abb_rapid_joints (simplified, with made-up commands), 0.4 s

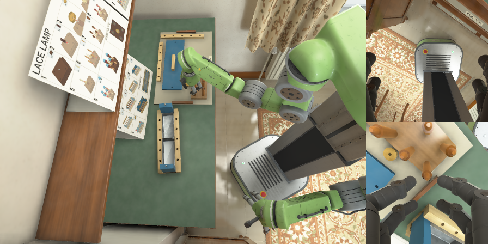R joints 56 -18 80 50 124 145 -37, 334 -535 135, 0 1 -100, -25 97 1, 26, tips 18 -21 147, 18 21 147, -18 21 147, -18 -21 147. L joints -16 -55 95 80 105 164 -149, 373 119 177, 0 0 -100, 0 -100 0, 126, tips 18 74 147, 18 -74 147, -18 -74 147, -18 74 147. Torso joints 753. Base. Camera 559 -8 1213, -9 -33 -94, -88 46 -8
T_ROB_R: MoveAbsJ [55.6,-18.4,80.2,49.7,123.8,144.5,-37.3], v10, fine, tool0;
T_ROB_R: g_MoveTo 25.9;
T_ROB_R: Set_thumb [18.3,-20.9,146.6];
T_ROB_R: Set_index [18.4,21.0,146.7];
T_ROB_R: Set_middle [-18.4,20.6,146.6];
T_ROB_R: Set_ring [-18.4,-21.0,146.7];
T_ROB_L: MoveAbsJ [-16.0,-55.2,94.6,79.6,105.2,164.3,-148.7], v10, fine, tool0;
T_ROB_L: g_MoveTo 126.1;
T_ROB_L: Set_thumb [18.4,74.0,146.6];
T_ROB_L: Set_index [18.4,-74.1,146.5];
T_ROB_L: Set_middle [-18.4,-74.1,146.5];
T_ROB_L: Set_ring [-18.4,74.1,146.5];
Set_torso [753.0];
Set_base [0.0,0.0,0.0];

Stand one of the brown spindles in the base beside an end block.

T_ROB_R: MoveAbsJ [55.3,-18.2,78.1,51.1,124.9,142.8,-35.7], v30, fine, tool0;
T_ROB_R: g_MoveTo 26.4;
T_ROB_R: Set_thumb [18.3,-21.5,146.5];
T_ROB_R: Set_index [18.4,21.5,146.1];
T_ROB_R: Set_middle [-18.4,20.5,146.2];
T_ROB_R: Set_ring [-18.4,-21.0,147.0];
T_ROB_L: MoveAbsJ [-16.0,-55.3,94.7,79.6,105.2,164.3,-148.7], v10, fine, tool0;
Set_base [-0.1,0.0,0.0];
